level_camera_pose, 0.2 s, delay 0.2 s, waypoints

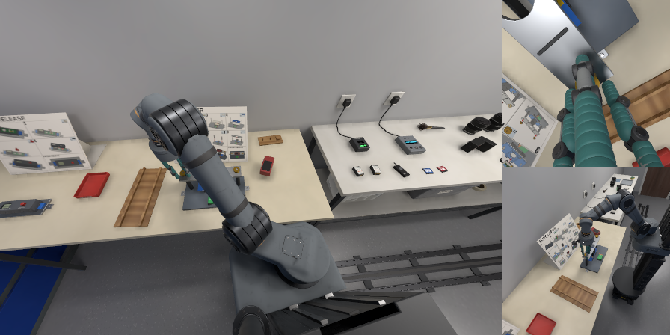R -301 606 420, 0 100 1, 16 1 -99, 39. Base. Head -13 54. Camera 760, 0 80 59, 100 0 0
R425651355500600501516501401039 B500500500 E500500

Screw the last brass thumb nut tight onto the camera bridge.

R425651355501600500556500417039
